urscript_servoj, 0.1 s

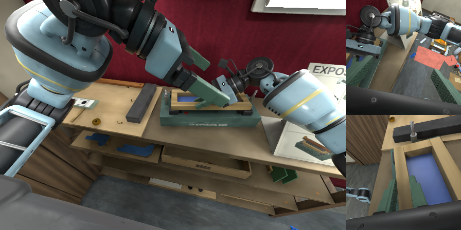R joints 105 22 -67 70 -63 73 -59, 586 -4 103, -19 78 -59, 98 19 -5, 23. L joints 107 26 -41 121 -95 80 14, 440 -9 295, 22 -79 -58, -96 -26 0, 110. Torso joints 347. Base. Camera 212 16 427, 67 14 -73, 20 -98 0
servoj([1.8316, 0.3909, -1.1610, 1.2283, -1.1033, 1.2811, -1.0382]) # right
rq_move(201) # right
servoj([1.8614, 0.4509, -0.7240, 2.1086, -1.6537, 1.3888, 0.2398]) # left
rq_move(0) # left
set_torso([0.347])
set_base([0.000, 0.000, 0.0000])

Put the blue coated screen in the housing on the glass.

servoj([1.8251, 0.4012, -1.1592, 1.2508, -1.1150, 1.2617, -1.0477]) # right
rq_move(220) # right
servoj([1.8614, 0.4511, -0.7238, 2.1095, -1.6536, 1.3888, 0.2405]) # left
